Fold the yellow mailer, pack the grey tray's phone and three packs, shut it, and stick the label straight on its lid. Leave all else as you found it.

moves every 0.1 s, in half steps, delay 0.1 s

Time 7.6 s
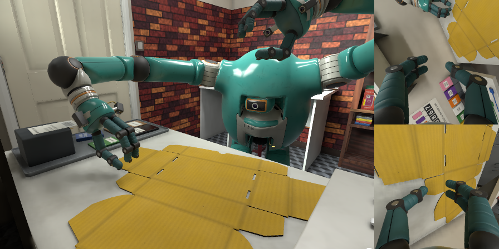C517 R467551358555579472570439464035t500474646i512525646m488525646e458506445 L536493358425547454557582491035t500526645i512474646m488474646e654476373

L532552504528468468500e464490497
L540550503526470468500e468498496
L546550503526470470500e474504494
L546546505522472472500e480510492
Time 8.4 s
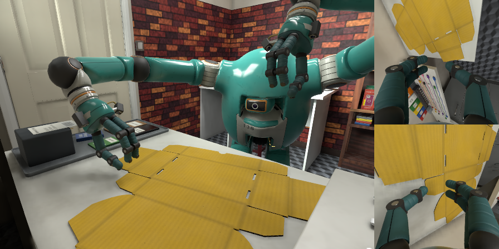C517 R467551358555579472570439464035t500474646i512525646m488525646e458506445 L555514360472586457577547544035t500526645i512474646m488474646e643477371

L530520504510486484500e490508496
L524516504508490486500e492508496
L518510504506492490500e492508496
L512506502504494494500e496504498
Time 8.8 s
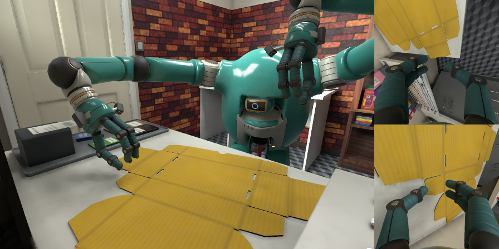C517 R467552358555579472570439464035t500474646i512525646m488525646e458506445 L561518361486591461577535554035t500526645i512474646m488474646e642479370

hold
L502500500
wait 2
L473508462
L445516423500500498500
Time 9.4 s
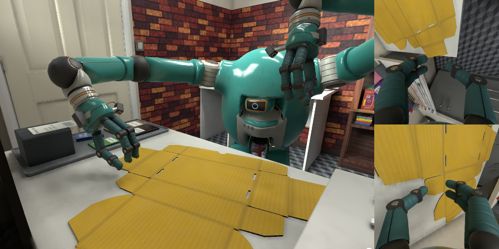C517 R467552358555579472570439464035t500474646i512525646m488525646e458506445 L563518361488592462576533556035t500526645i512474646m488474646e642479370

L433522409
L433518409
L435518407e434514501
L435522407
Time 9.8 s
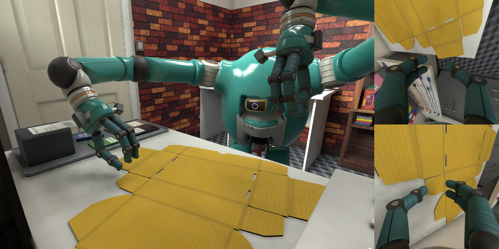C517 R467552358555579472570439464035t500474646i512525646m488525646e458506445 L550522343489592463576532556035t500526645i512474646m488474646e629484368

L443534411
L459552417
L483576430
L505594446
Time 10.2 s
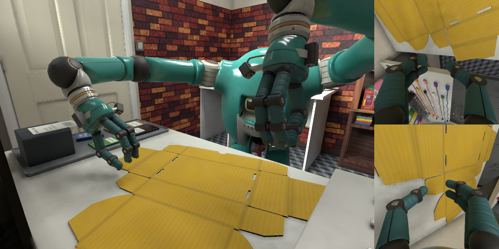C517 R467552358555579472570439464035t500474646i512525646m488525646e458506445 L538529324489592463576532556035t500526645i512474646m488474646e615489369

L513608462e514552484
L510602478e516544488
L506564492
L502522498500502500500
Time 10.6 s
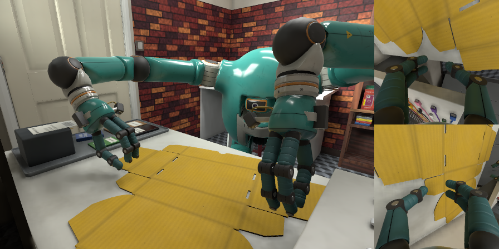C517 R467551358555579472570439464035t500474646i512525646m488525646e458506445 L540551316489592462576532556035t500526645i512474646m488474646e615500366

hold
L500500500500500500500
R500502498
R500512500 L498496500
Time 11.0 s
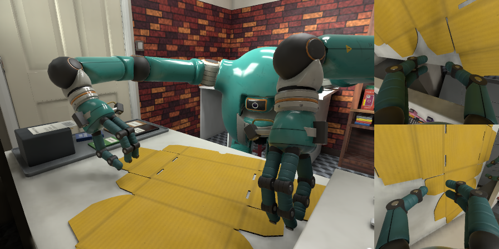C517 R467552358555579472570439464035t500474646i512525646m488525646e458506445 L540553316488592462577533555035t500526645i512474646m488474646e616501366

R500522502 L494496502
R498522502 L494508502
R498518500 L498524500
L500528500
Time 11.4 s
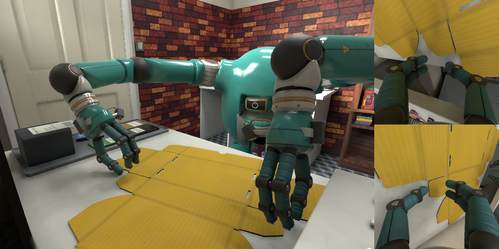C517 R467555358555579472570439464033t500475645i512525646m488525646e458508445 L539555316489592462577533555035t500526645i512474646m488474646e615503366

L500522500
Rt500497501 L498510500
R502506498t500496501
Lt500502501
Rt500495501
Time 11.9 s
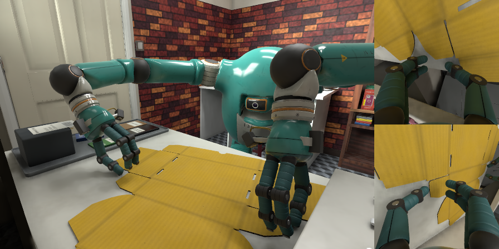C517 R467556358555579472570439464032t500476645i512525646m488525646e458508445 L539557316489592462577532555033t500525645i512474646m488474646e615504366

R504506500 L498508502t500503501
R514506508t500494501 L504508512
R524506516t500494502 L510508522
R524506524500502498500 L510506520500504500500t500505501
R522506528500506498500t500493502 L508506512500506500500t500506502
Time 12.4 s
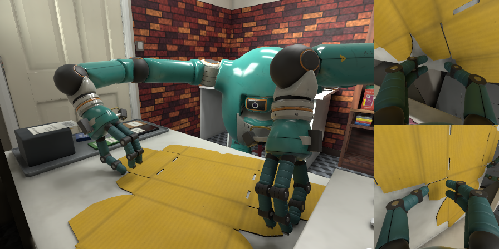C517 R469556359555579472571439464033t500476645i512525646m488525646e457507448 L540557318489592462577533555031t500523644i512474646m488474646e617503365

R520506532502508500500t500493502 L508506510502508500500t500507502
R523506534502510500500 L510506510502510500500
R527506538502512498500t500492502 L510506512500510500500t500508502
R529508542502512498500 L510506512500512500500t500508502
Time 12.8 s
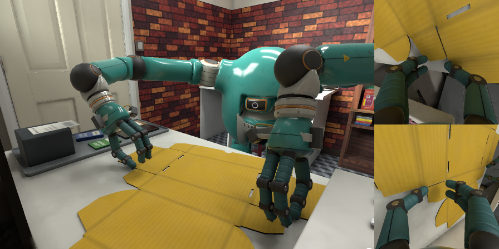C517 R474555365553579469568439461034t500475645i512525646m488525646e452505458 L542557321486592463580533551032t500524645i512474646m488474646e621503364

R533508545502512500500e487480556 L512506514502512500500t500509502
R535508547502512500500e489478556 L514506514502514500500t500509502e528494496
R539508549502512498500t500492502 L516506514500514500500e526496496
R539508547500512498500 L514508512500514498500t500510502e526498498
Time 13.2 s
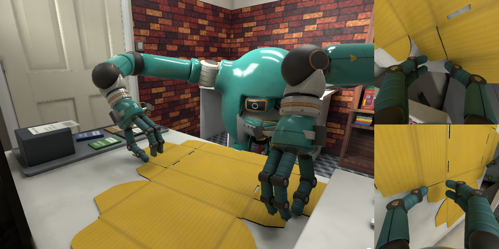C517 R480555374549579464565439454034t500474645i512525646m488525646e449502470 L544557323482592464584533543033t500525645i512474646m488474646e626503363

R541508545500514498500 L514508512502512498500e524502498
R541508543502514498500 L516508512502512500500
R541508541502512498500t500492501 L516510512502512500500
R539508539502512498500 L514510510500512498500
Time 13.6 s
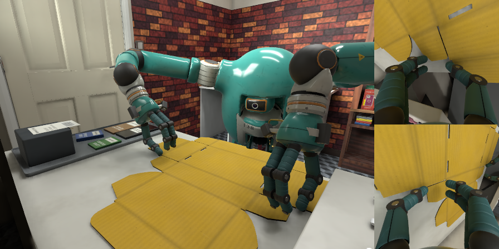C517 R488555383546579459560438449034t500474646i512525646m488525646e448498480 L546557326479592466588533535035t500526646i512474646m488474646e631502363

R537508535502510498500t500492501 L514508510500512498500
R536508531502510498500 L514508508502512500500
R532508526502508498500t500492502 L512508506502510500500
R524508522502506498500 L508506506502508500500
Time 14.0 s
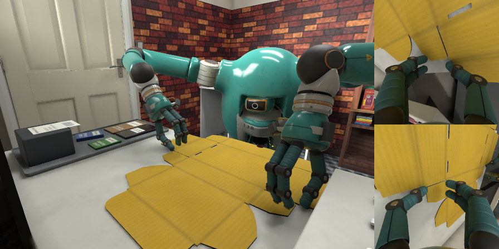C517 R495555390543579455555438444035t500473645i512525646m488525646e448497486 L548557328476592467591533527035t500527646i512474646m488474646e635502363

R506502510500504496500 L494486508504516504500
R488498498496502494500 L478468514510528510500
R476494490494500494500 L474472532514542516500t500500499
R474492490494500494500 L477490550516552518500t500494499
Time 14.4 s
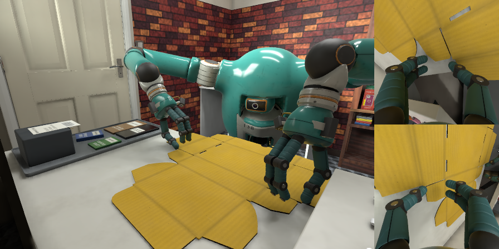C517 R497555392543577453552436443037t500471646i512525646m488525646e448496489 L547553330469592474592535516042t500533647i512474646m488474646e637502363

R484494492t500497500 L479500558518558520500
R494498496498500498500t500499500 L479500562518558522500t500495499
Rt500505499 L479500560518558524500e508536498
R500500500t500506499 L479502560518558522500
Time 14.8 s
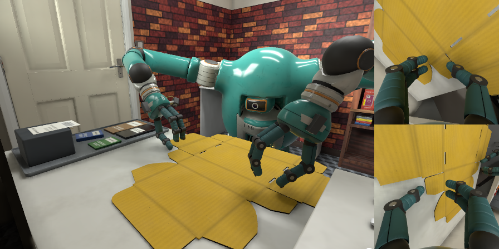C517 R494553390545574451550433445042t500467647i512525646m488525646e448496490 L542552343451587502586549485036t500528646i512474646m488474646e641509362

Rt500506499 L477502560518560522500
L477504560518560522500
L477504560518558522500
L477502558518554520500
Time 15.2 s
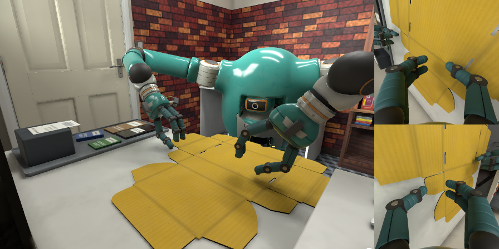C517 R494553390545574451550433445035t500473646i512525646m488525646e448496490 L537552356445576535563565459035t500527645i512474646m488474646e638518362

L485500538512536512500
hold
hold
hold
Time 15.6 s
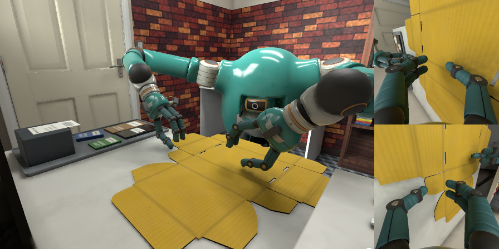C517 R493553390545574451550433445035t500473646i512525646m488525646e448496490 L534552365450567555545574450035t500527645i512474646m488474646e630524363

hold
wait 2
R502500498 L502502498 B500501498
R502500494500498500500 L502502496500498500500 B499502496
R502500492 L504500496 B499503494
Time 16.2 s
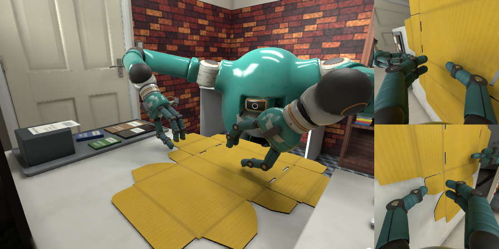C517 R494553390545574451550433445035t500473646i512525646m488525646e449496490 L534552365450567555545574450035t500527645i512474646m488474646e630524363

R502500490500498500500 L506500496500496500500 B499504493
R502500488500496500500 L506500494500496500500 B499505491
R502500484500494500500 L508500490500496500500 B498506488
R504500484500494500500 L510500490500494500500e516494498 B498507486
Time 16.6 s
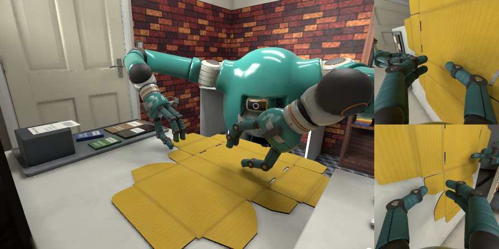C517 R494553390545574451550433445035t500473646i512525646m488525646e450497491 L534552365450567555545574450035t500527645i512474646m488474646e631524362

R504500482500494500500 L510500490500494500500e518494498 B498508485
R504500478500494500500 L512500488500494500500 B498509484
R506500476500494500500 L512502488500494500500 B497509483
R506500476500492500500e500498470 L512500488500492500500 B497510481
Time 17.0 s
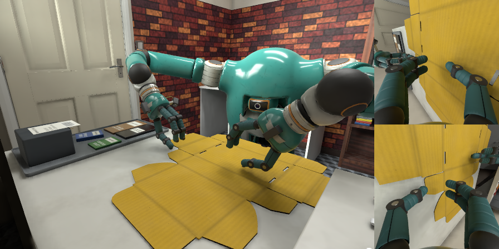C517 R493553390545574451550433445035t500473646i512525646m488525646e453498491 L534552364450567555545574450035t500527645i512474646m488474646e632523359

R506500474500492500500 L514500488500492500500 B497511479
R506500472500492500500 L514500484500492500500 B497511479
R506500472500492500500 L514500482500490500500 B497511478
R506500472500492500500 L514500484500490500500 B497512477
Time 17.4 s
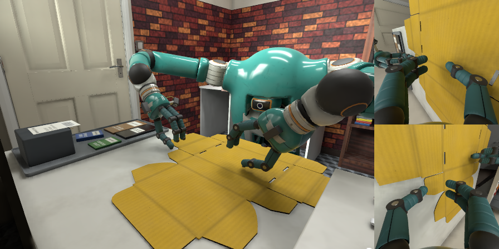C517 R494553390545574451550433445035t500473646i512525646m488525646e458499492 L534552364450567555545574450035t500527645i512474646m488474646e633523356

R506500470500490500500 L516500484500490500500 B496513476
R508500468500490500500 L518500484500490500500 B496513476
R508500468500490500500 L518500484500490502500 B496513476
R506500468500490500500 L516500484500492500500 B497512476
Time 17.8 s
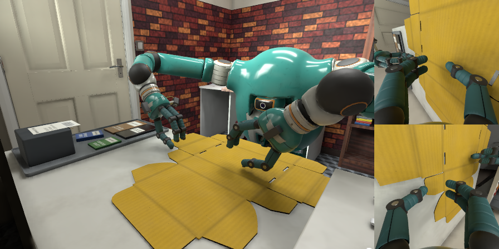C517 R494553390545574451550433445035t500473646i512525646m488525646e464501493 L534552365450567555545574450035t500527645i512474646m488474646e634523352

R506500468498490500500 L514500482500490500500 B497512475
R506502470500492500500 L514500484500490500500 B497513475
R506502472500492500500 L516500484500492500500 B496513477
R508498470500490502500 L516500484500492500500e528490498 B496512477
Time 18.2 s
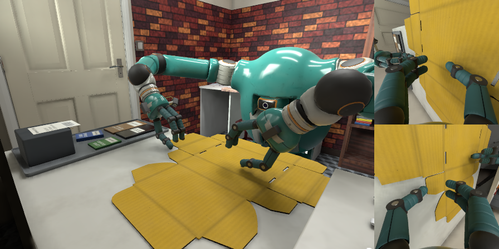C517 R493554390545574451550433445035t500473646i512525646m488525646e470503494 L533552365450567555545574450035t500527645i512474646m488474646e635523348

R506500470500492502500 L516500486500490500500 B497511478
R504500472500492500500 L514500486500490500500 B497511478
R504502474500492500500 L512502484500492500500 B497511480
R506500476500492500500 L512500486500494500500 B497511481
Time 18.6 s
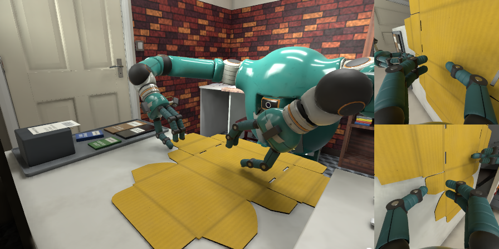C517 R493553390545574451550433445035t500473646i512525646m488525646e476504493 L533552365450567555545574450035t500527645i512474646m488474646e636521344

R506500478500494500500 L512498488500494500500 B497510482
R504500478500494500500 L510500490500492500500 B497509483
R502500480498494500500 L510500490500494500500 B498508484
R504500484500494500500 L510500490500494500500 B498507486
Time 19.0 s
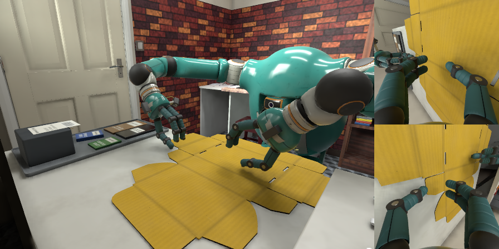C517 R493553390545574450550433445035t500473646i512525646m488525646e481506493 L534552365450567555545574450035t500527645i512474646m488474646e637521340

R502500486500496500500 L506500492 B498506488
R504498486500496500500 L506500494500496500500 B499505490
R502500490 L506500494 B499504492
R502502492500498500500 L504500494500498500500 B499503494
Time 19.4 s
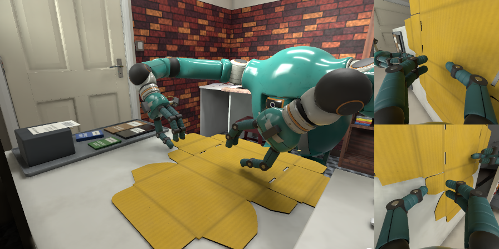C517 R493553390545574450550433445035t500473646i512525646m488525646e485507492 L533552365450567555545574450035t500527645i512474646m488474646e636521338

R500502496500498500500 B499502496
R500500498
hold
hold
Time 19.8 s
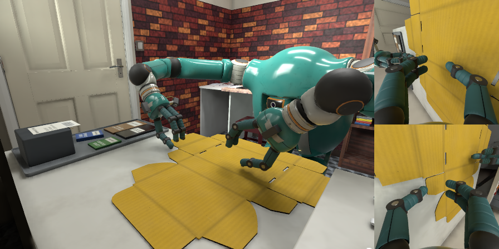C517 R493553390545574451550433445035t500473646i512525646m488525646e486507492 L533552365450567555544574450035t500527645i512474646m488474646e636520337

hold
R498508496 L502512500
R496516494500498500500 L502522500500498500500
R498514496 L502528500
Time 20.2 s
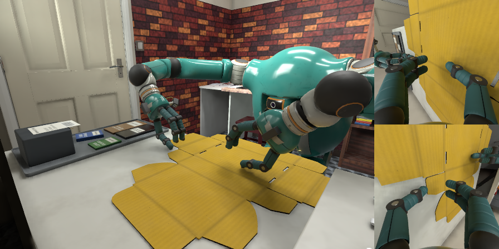C517 R493554390545574451550433445035t500473646i512525646m488525646e486508491 L534554365450567555545574450035t500527645i512474646m488474646e637521337

R500506498 L502524498500498500500
R504504496t500498500 L500522500t500504501
R508504490 Lt500507503
R510504488t500497501 Lt500510504
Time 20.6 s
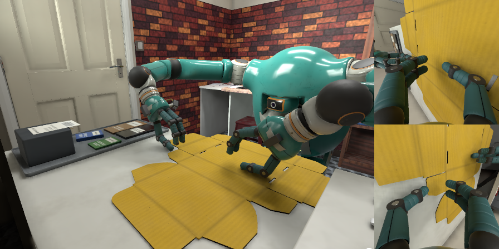C517 R493555389545574451550433445033t500475645i512525646m488525646e486509490 L534556364449567554545574451027t500519642i512474646m488474646e638522337

R508504488 Lt500512504
Rt500496501 Lt500514504
R504504494 Lt500516504
Rt500497501 Lt500517504
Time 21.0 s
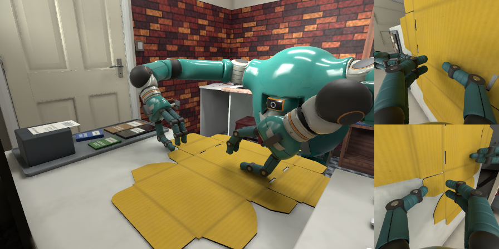C517 R495555388545575451550433445035t500474645i512525646m488525646e486509489 L534556364449567554545574450028t500520643i512474646m488474646e638522337

Lt500518504
Lt500519504
Lt500520504
Lt500520504
R504498494 Lt500521504
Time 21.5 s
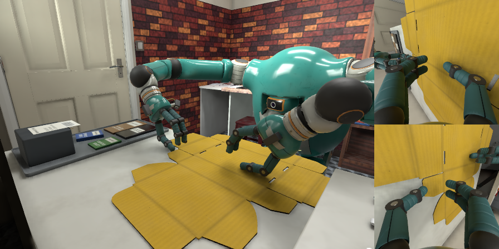C517 R495555388545575451550433445035t500473645i512525646m488525646e486508489 L534555365449567554545574450030t500522644i512474646m488474646e638522337

R506488492 Lt500522504
R506480490498500498500t500500501 Lt500522504
R508474488496500498500 Lt500523504
R514466482496500496500t500505500 Lt500523503
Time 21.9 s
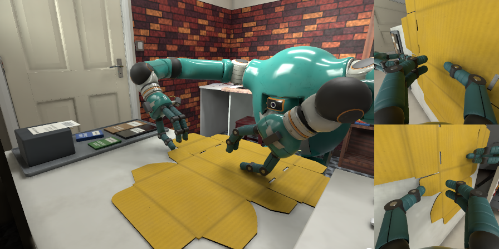C517 R495552387545574451550433445041t500468647i512525646m488525646e486508489 L534555365449567554545574450031t500523645i512474646m488474646e638522337

R522460472494498496500t500507499 Lt500524503
R533464462494498494500t500510498e506486476 Lt500524503
R535476459496500496500
R531482460t500501499
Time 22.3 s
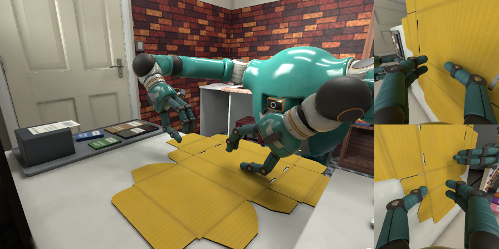C517 R501544382548572449549430447034t500474646i512525646m488525646e487505485 L534555365449567554545575450033t500524645i512474646m488474646e637522337

R533490460498500498500t500499500
R535498459
R533508460
R529522464498500498500e508510472
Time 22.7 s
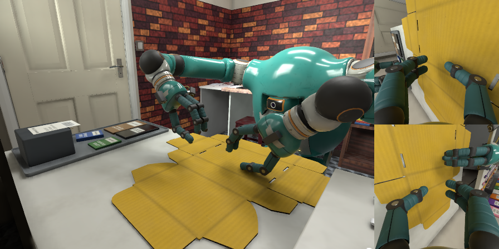C517 R508543373548571448548429448034t500474645i512525646m488525646e489505478 L534555365449567554545574450033t500524645i512474646m488474646e637522337

R522538472496500496500e506516484 Lt500524502
R516548478494500496500
R512546488494500496500
R516526514500502498500
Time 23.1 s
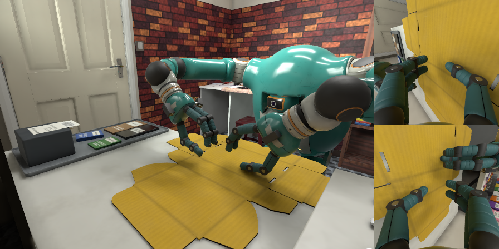C517 R513550368550568446546427451034t500474645i512525646m488525646e491508474 L533554365449567554545575450034t500526645i512474646m488474646e637521338

R521488536502502502500 Lt500523503
R525474548504500506500
R525474554506498506500e489458544 L502522500
R525478572508500506500 L502514500
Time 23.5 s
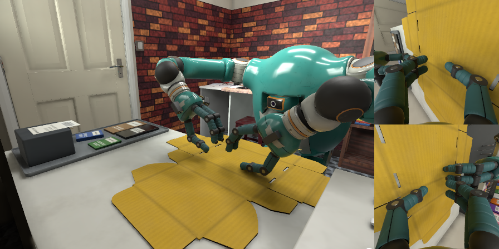C517 R518548376548570447548428449035t500474645i512525646m488525646e488507481 L533555365449567554545574450033t500525644i512474646m488474646e637521338

R525480588510504506500 L502504500
R529486580516518506500 L502494498t500522503
R537492557522536508500 L502490498
R543494541524550508500 L492492508t500515501
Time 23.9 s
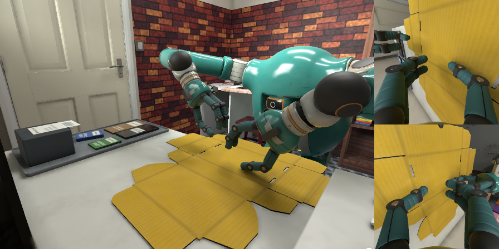C517 R524545393539577450545436438035t500474645i512525646m488525646e487497495 L533552365449567555545574451042t500534647i512474646m488474646e637521337

R544494533524556508500e524424494 L482498520t500509500
R544496529526558508500 L474502528t500503500
R546498525526558508500 L472504530t500499500
R548502519522560508500 L472502530t500496500e474494504
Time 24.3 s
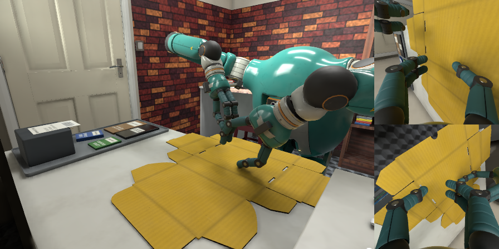C517 R533544400514588454519452414035t500474645i512525646m488525646e491482494 L530551369450567554545574450049t500540647i512474646m488474646e634521338

R550506515516562508500 L474502530t500494500e478494504
R552508511502562506500e539464433 L476502530t500492500
R552510507490562506500e535482431 L478502526t500491499
R552514503482564506500 L484502516t500493498
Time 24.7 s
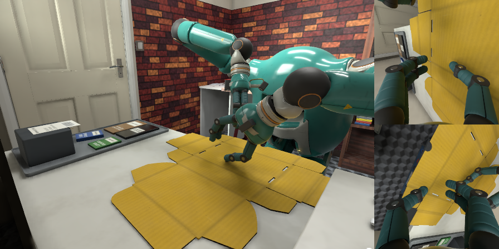C517 R543546403489591459482458411035t500474645i512525646m488525646e500472481 L524552375450567555545574451041t500533647i512474646m488474646e628520339

R554518497482566508500e560490399 L494500506t500495499
R556518493482566508500e570506387
R554518493482562506500
R534512497488542504500
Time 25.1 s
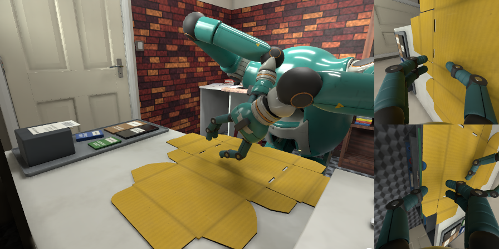C517 R554549403464584459447446435035t500474645i512525646m488525646e512470460 L523552377450567555545574451035t500527646i512474646m488474646e626520339

R512504500
hold
hold
R470494502506472496500 L510500488
